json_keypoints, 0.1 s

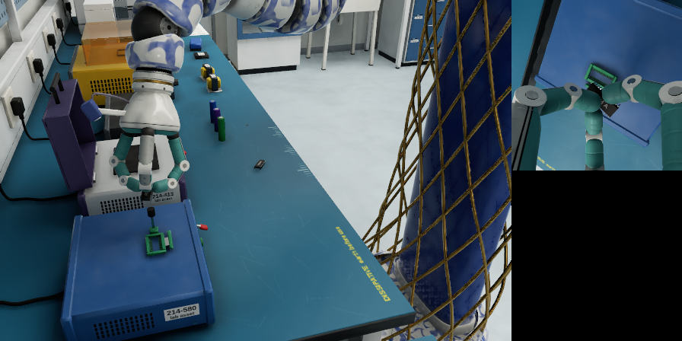R 742 318 960, 19 41 -89, -9 -90 -43, 8, tips 0 -5 130, 15 6 132, -15 5 132. Camera 729 914 1328, -22 -84 -50, -97 26 -1
{"arm": {"points": [719.2, 269.2, 1067.5, 743.5, 330.8, 966.4, 741.1, 305.5, 954.3], "thumb": [0.0, -4.6, 129.7], "index": [14.6, 6.2, 132.1], "middle": [-14.8, 5.2, 131.8]}}

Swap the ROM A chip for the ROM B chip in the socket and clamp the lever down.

{"arm": {"points": [704.2, 237.6, 1072.9, 745.6, 288.6, 972.0, 742.4, 270.7, 963.7], "thumb": [0.0, -4.6, 129.4], "index": [8.7, 5.3, 129.2], "middle": [-8.9, 4.6, 129.0]}}
